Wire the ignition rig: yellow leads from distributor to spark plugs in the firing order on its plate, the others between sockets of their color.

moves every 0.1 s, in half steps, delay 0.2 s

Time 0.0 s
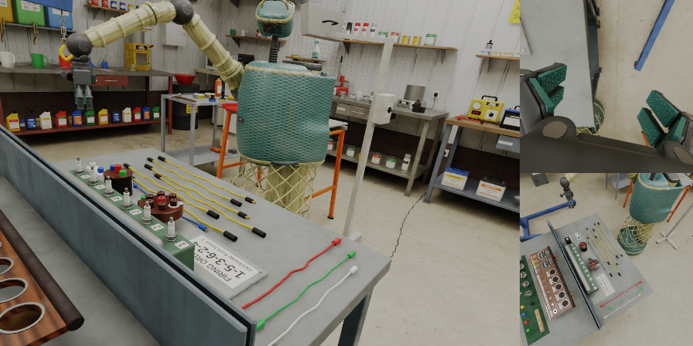C520 R332567585500600501449500586112e407462667

hold
B500500502
B500500506
B500500513
B500500520
B500500526
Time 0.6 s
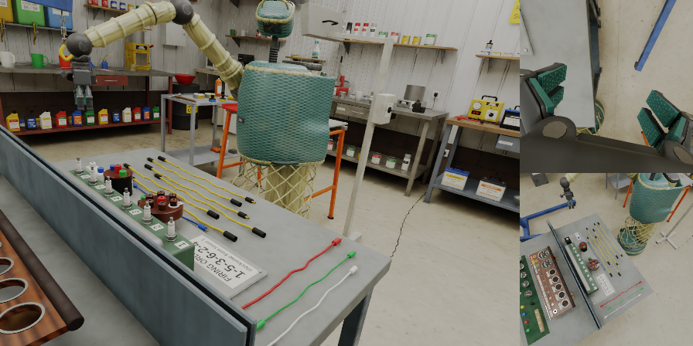C520 R333567583500600500448500585112e407462666

R503500497 B500500532
B500500538
B500500544
B500500549
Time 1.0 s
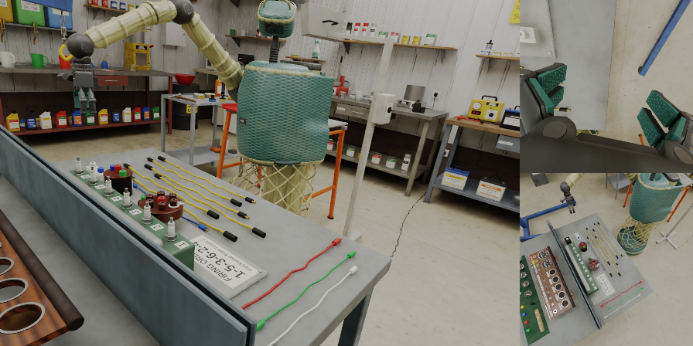C520 R343567566500600500441500580112e409462657

B500500554
R502498499 B500500559
B500500564
R502500499 B500500568
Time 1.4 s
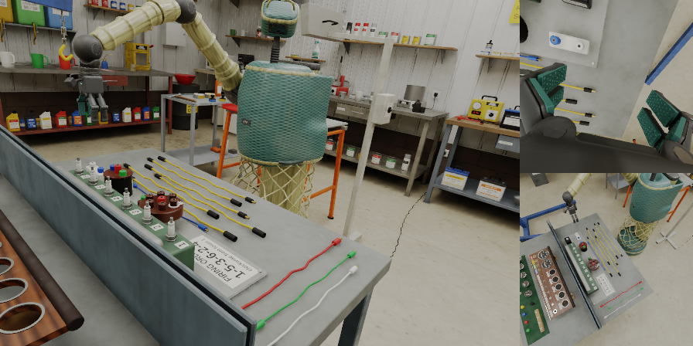C520 R364567539500600501429500570112e415462640

B500500572
B500500575
R502498499 B500500578
B500500580
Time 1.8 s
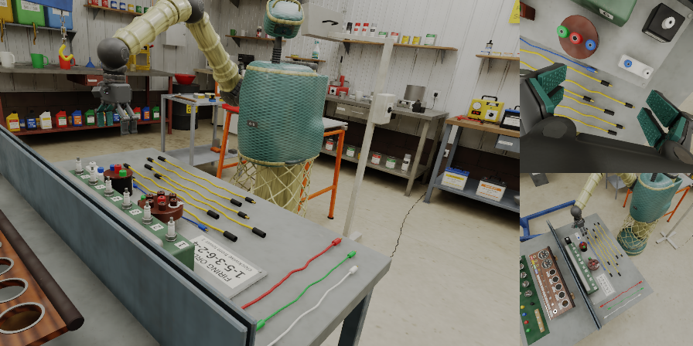C520 R399567508500600501416500554112e427462617

B500500582
B500500583
B500500584
B500500585
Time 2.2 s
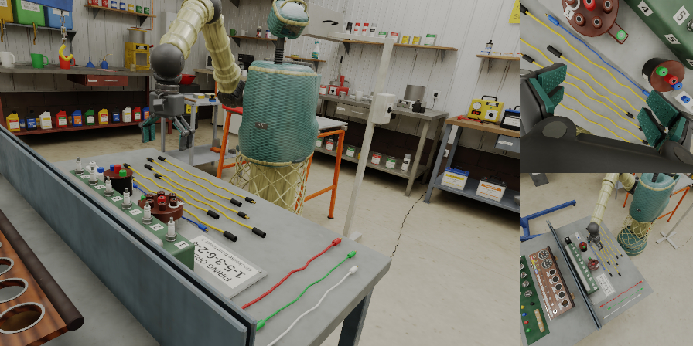C520 R447567481500600501405500532112e447462595

B500500585
B500500583
B500500582
B500500581
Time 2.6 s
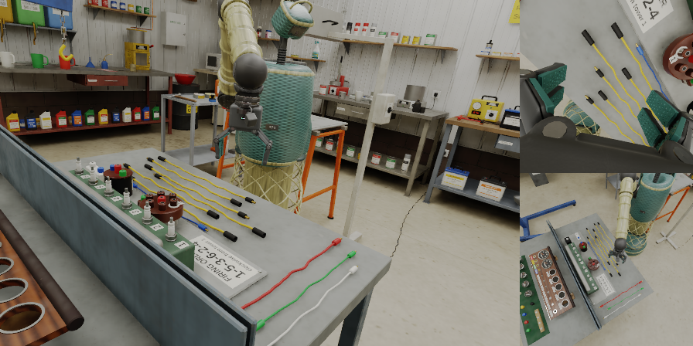C520 R503567467500600501400499506112e474462577

B500500579
B500500576
B500500573
B500500569
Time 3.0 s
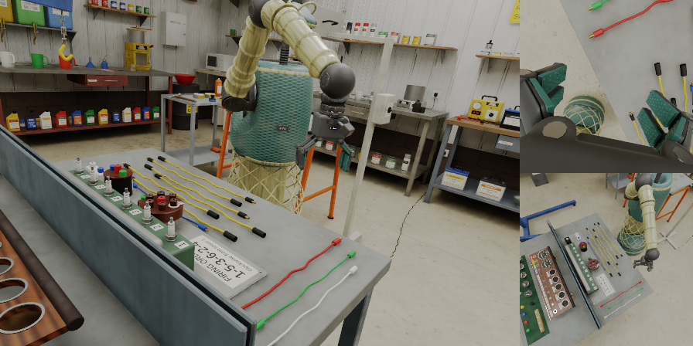C520 R557567467499600500402499482112e502463567

B500500565
R498500500 B500500561
B500500557
B500500552
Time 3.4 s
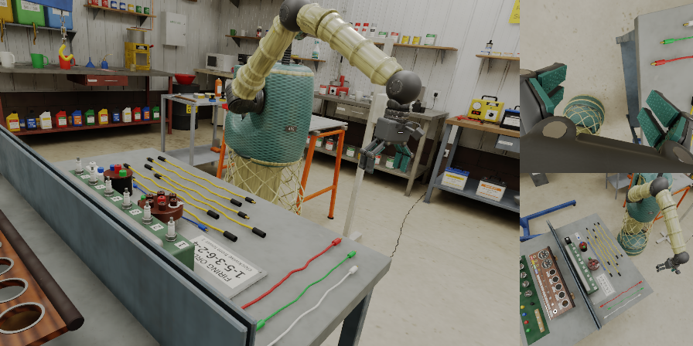C520 R601567478499600500407499462112e528462564

B500500546
B500500540
R498498500 B500500534
R496500499 B500500528
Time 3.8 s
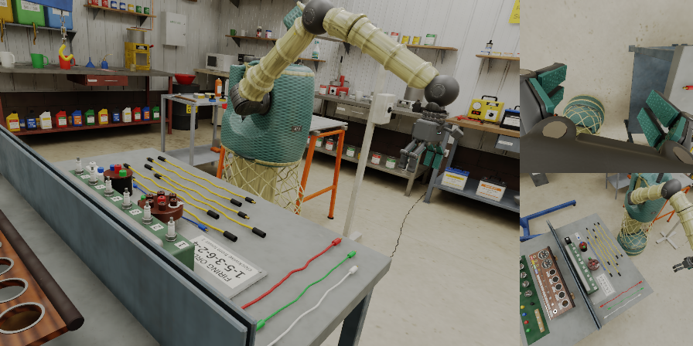C520 R632567491499600500414499448112e548463566

B500500522
B500500516
R498498500 B500500509
B501500503
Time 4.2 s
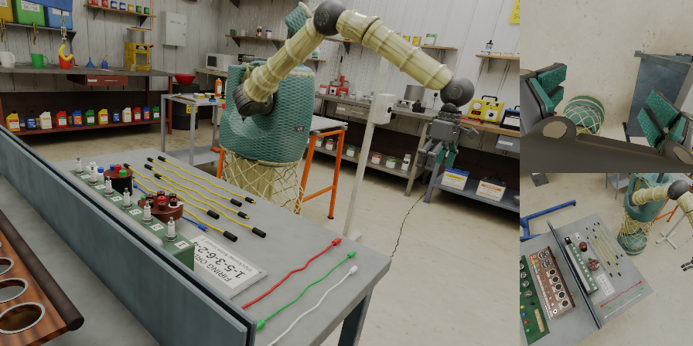C520 R647567500499600500419499442112e558462568

B507500500
B518500500
B529500500
B538500499
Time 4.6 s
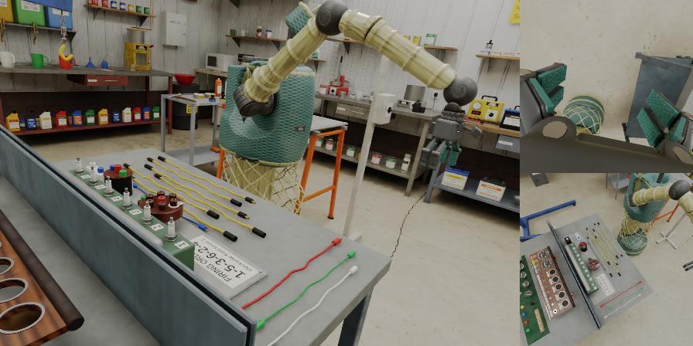C520 R650566500500600500419500441112e561462567

B546500499
B553500500
B558500500
B560500500
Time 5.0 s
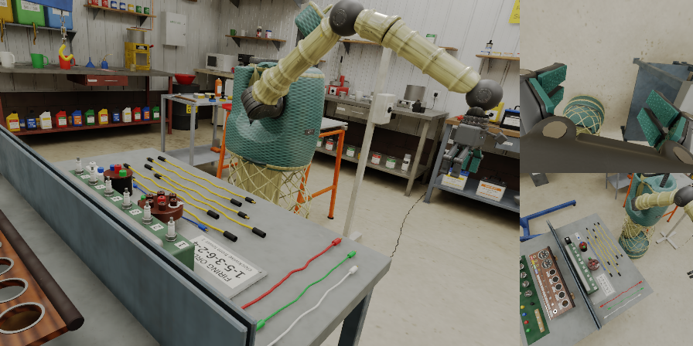C520 R660566485500600500419500441112e570462554

B561500500
B560500500
B556500499
B550500500
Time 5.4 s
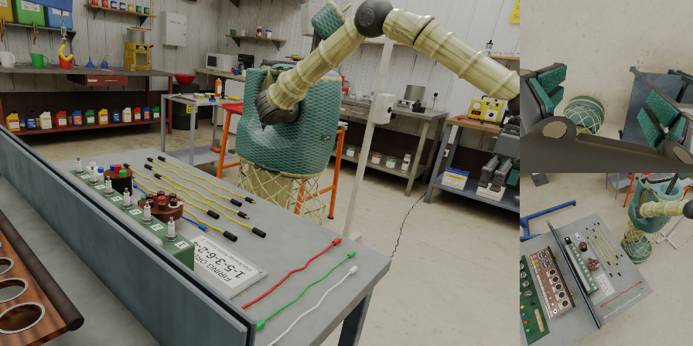C520 R676567464499600500419500441112e585462533

B543500500
B535500500
B524500500
B513500500
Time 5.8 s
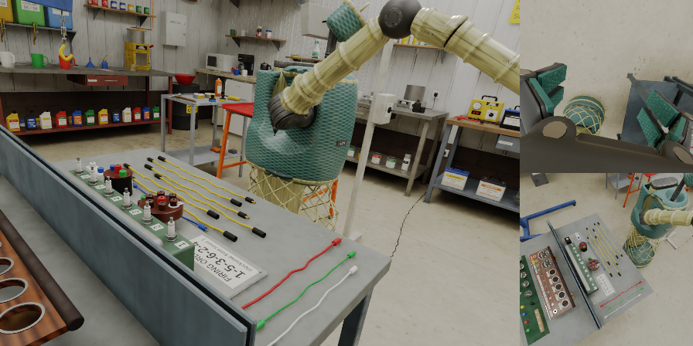C520 R688567447499600500419500441112e598462516

B504500498
B500500492
B499500482
B500500473
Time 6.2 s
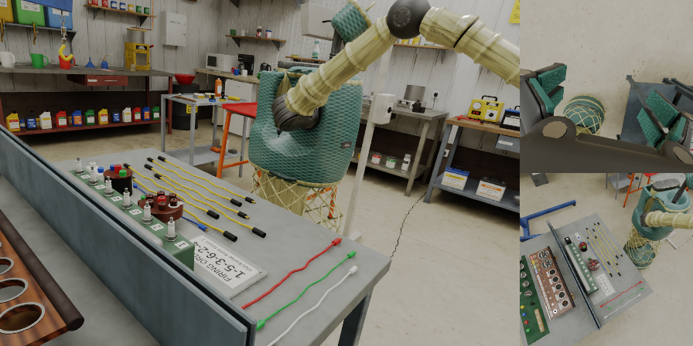C520 R690567443499600500419500441112e602462510

R497500497 B500500464
R496498499 B499500456
B499500448
R496498501 B500500441
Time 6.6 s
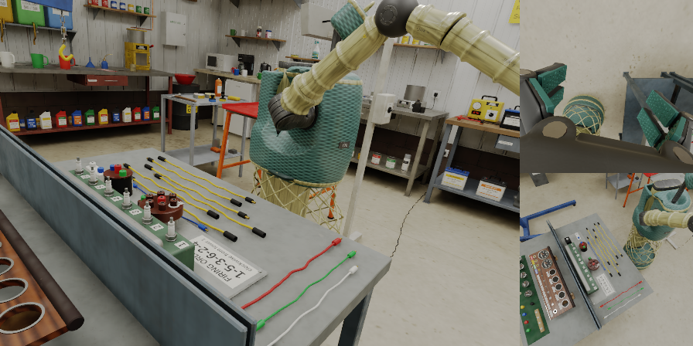C520 R672567432499600500414499449112e593462508

B500500435
B500500430
R500498500 B500500426
R498498500 B500500422
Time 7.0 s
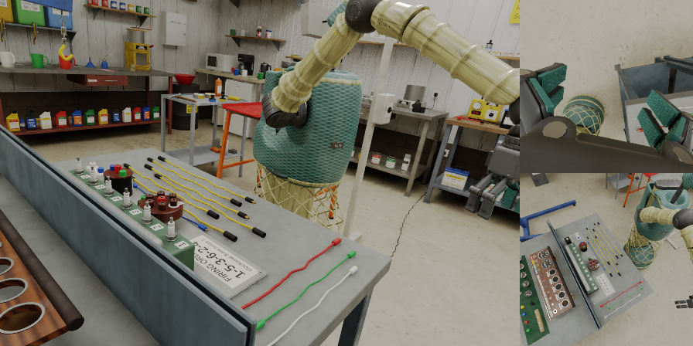C520 R634567417499600500406500466112e571462506

B500500420
B500500419
B500500419
B500500420
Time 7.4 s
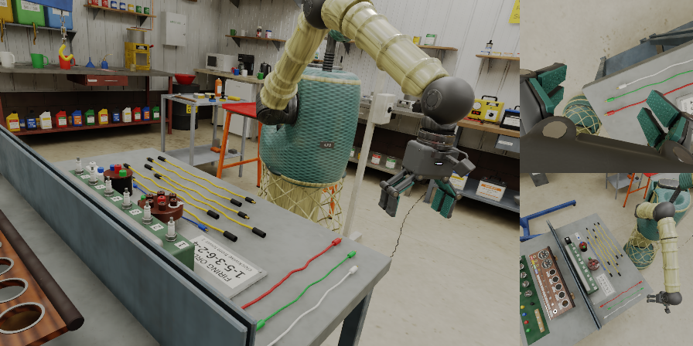C520 R582567408500600500401500489112e542462509

B500500422
B500500426
B500500430
B500500435
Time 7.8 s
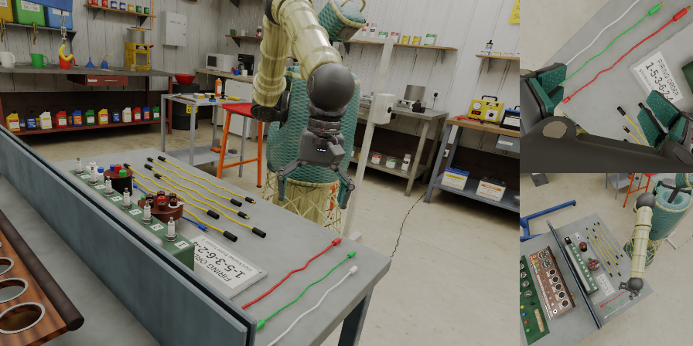C520 R528567412500600501401500513112e514462520

R504500501 B500500441
B500500448
B500500456
R502498499 B500500464
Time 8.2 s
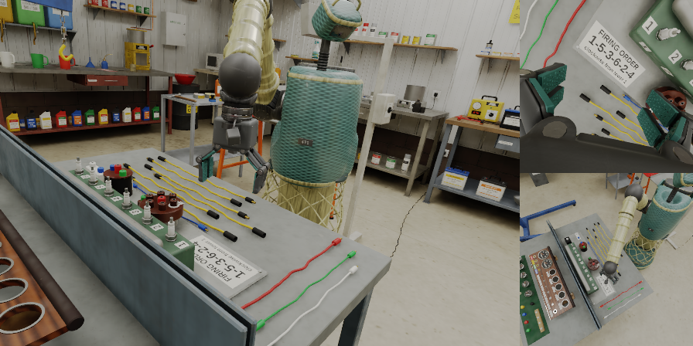C520 R488567424500600500405500532112e493462533

B500500473
R502500499 B500500482
R505500497 B500500492
hold
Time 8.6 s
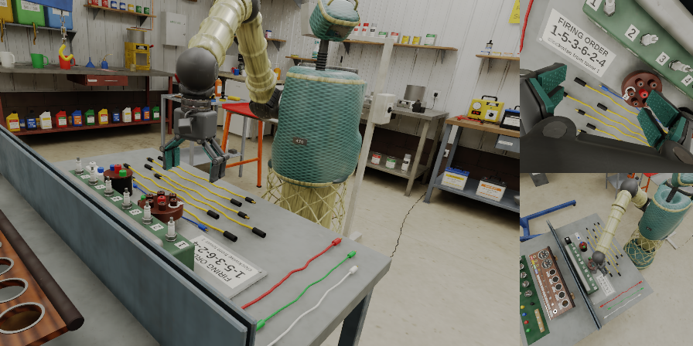C520 R468567433500600500409500541112e483462543

hold
hold
hold
R506500501502510499491
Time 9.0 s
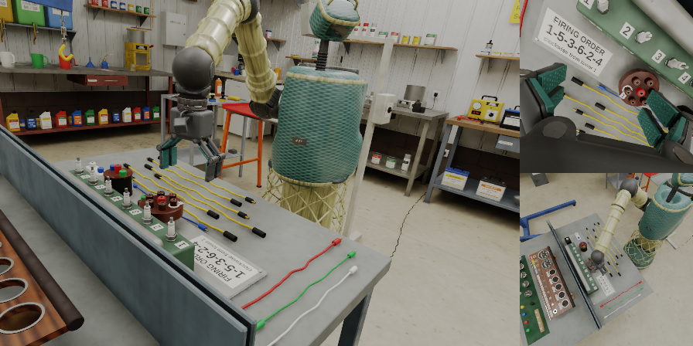C520 R467567434500600501409500542112e482462544

R512500503504520499471
R517502506505532497500
R522502510508544494461
R524500510508552492500
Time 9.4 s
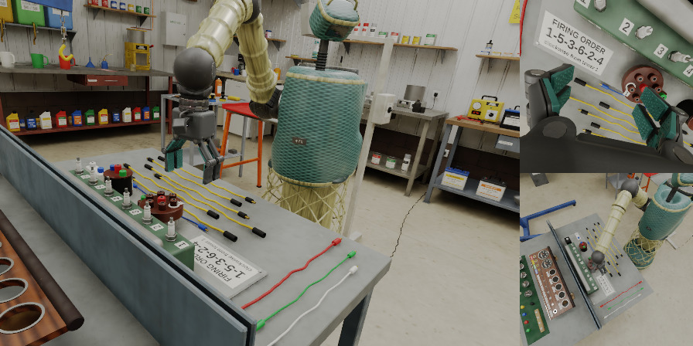C520 R469567434501600502414499551087e484462543

R527502509508556492470
R530504512509558490500
R530504512507558487486
R530506512506560485500
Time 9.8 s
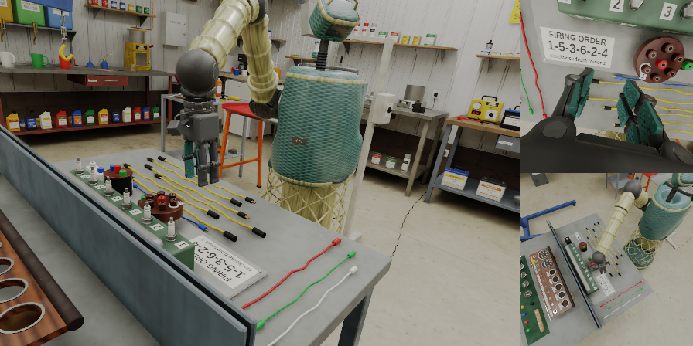C520 R474568436509599507441500581041e489462542

R532508512506562483500
R534510511505564481500
R534512511502564478500
R536514513498562475500
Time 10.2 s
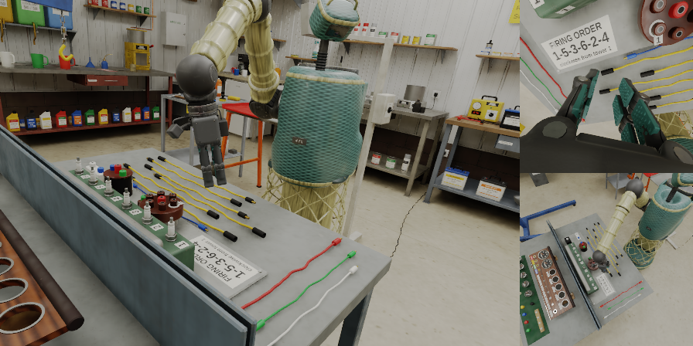C520 R481569439522597504483500599035e492461542

R538514514495558470500
R540518512491552463500
R542524513486548457500
R544528515478542455500
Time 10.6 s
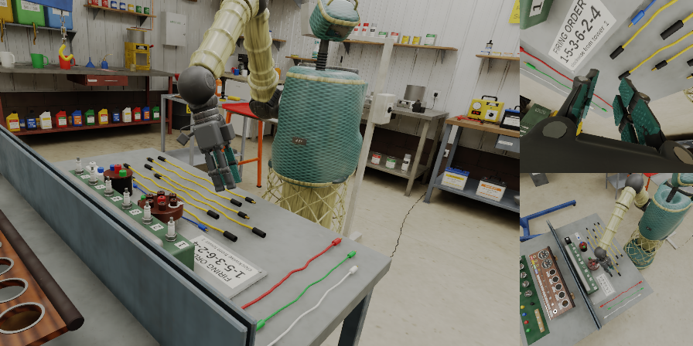C520 R490573441540591488529500596035e489456547

R546528516476538457500e358522548
R546534516476532465500e356542538
R546540516480524474500e354566529
R544544515486516482500e365582519
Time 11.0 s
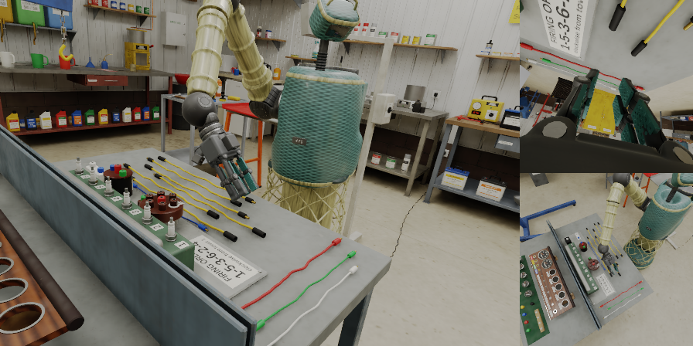C520 R500579444558571460558500582035e466457557

R537544516489510487500e384590512
R528532511492506492500
R518520509495504497500
R511510505
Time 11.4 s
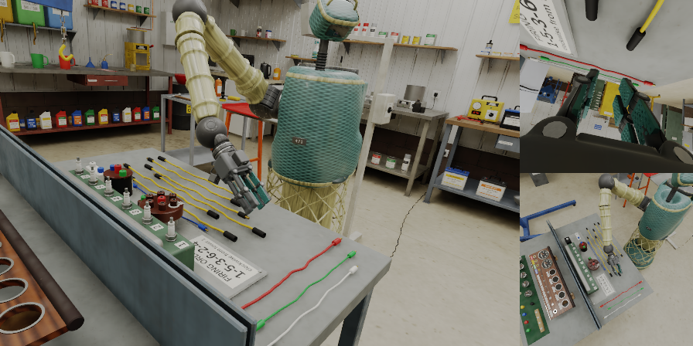C520 R508588447560559446567499574035e439473561

hold
R502500499
hold
R502500500
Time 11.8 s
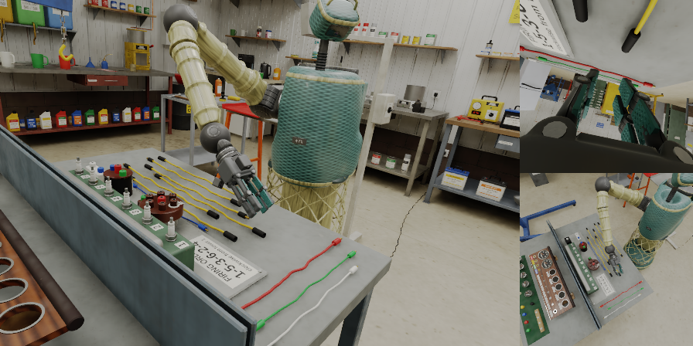C520 R510590448560558444568500573035e432480562

R501510504
R501522511
R500534516500498500500
R501540519
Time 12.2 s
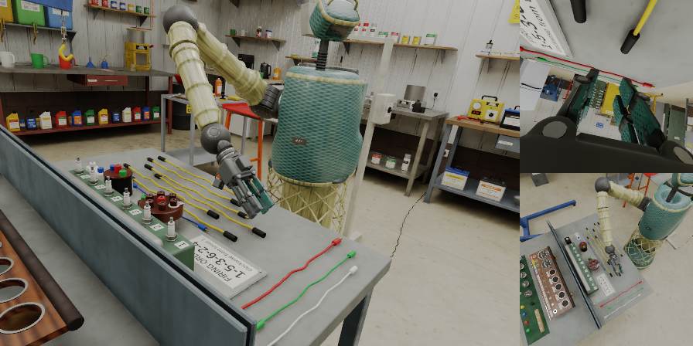C520 R511591448560558444568500573035e431481562

R502534515
R501526513
R502512507
hold
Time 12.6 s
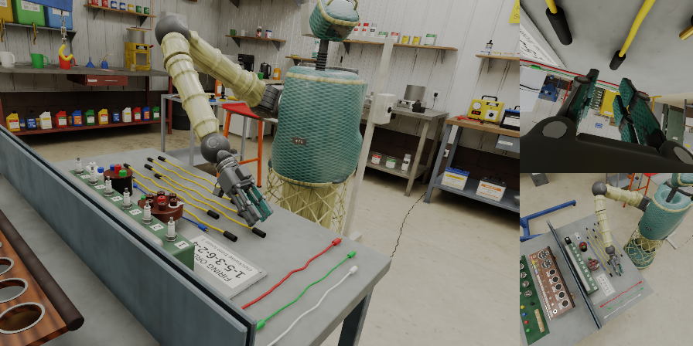C520 R511599452560558445567500574035e424489562

hold
R500508500500500498495
R500518502500500498490
R500524500
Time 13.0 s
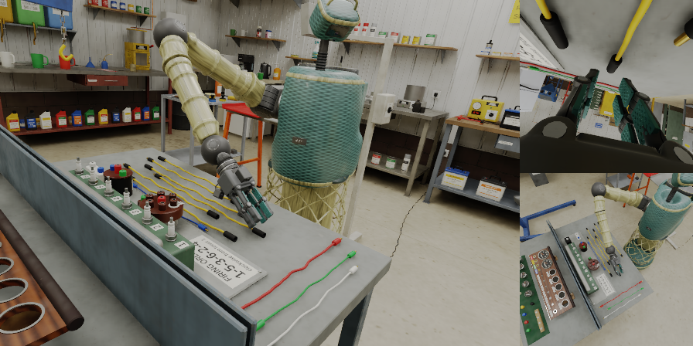C520 R511600452560557445567500574035e423492562

R502524500
R502520500
R500516500
R500510500
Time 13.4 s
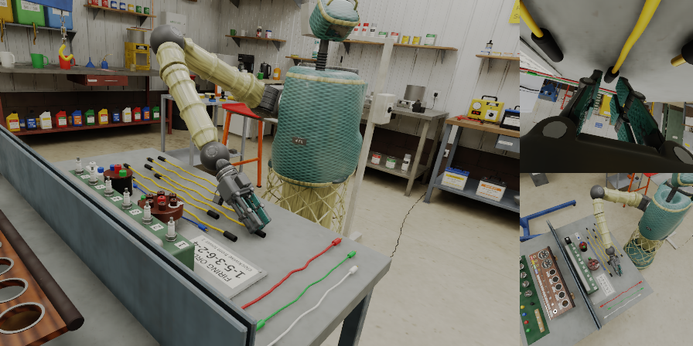C520 R511605453561557445567500574025e420497561

hold
hold
R502506500500500500490
R502506500500500500490
R502506500502500500490
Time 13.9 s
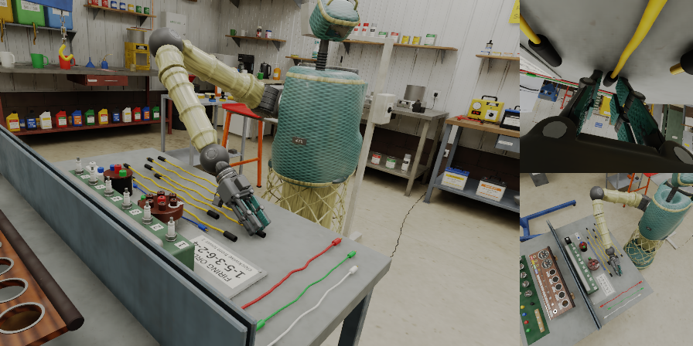C520 R511606453561557445567500574025e419499561

R500504498501500502485
hold
hold
R500504498500502500500
